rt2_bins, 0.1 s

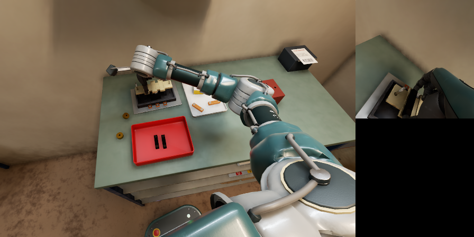R 625 -108 93, -1 1 -100, 99 -17 -1, 34, tips 15 12 124, 15 79 125, 6 44 71, -10 40 63, -21 39 57. Base. Head -24 57. Camera 118 -32 605, 49 -22 -84, -41 -91 0

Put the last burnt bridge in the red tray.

0 124 128 133 128 128 128 203 128 128 128 128 128 128 128 128 128 128 128 128 128 129 127 128 128 128 128 128
